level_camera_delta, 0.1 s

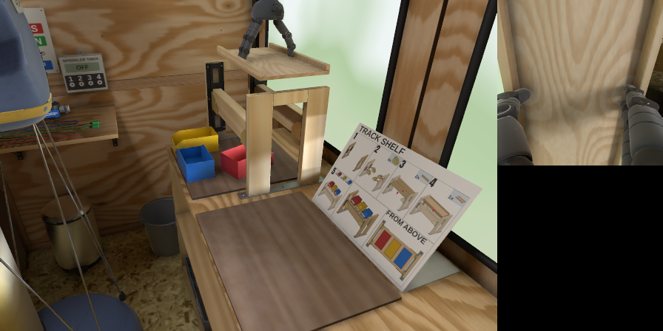R 60 227 1242, -4 100 -2, -93 -4 -35, 152, tips 0 -96 169, 15 89 181, -15 89 180. Base. Camera 661, 0 48 88, 100 0 0

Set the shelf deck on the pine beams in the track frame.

R484518536501499499500t500450457i500540465m500542462 B500500500
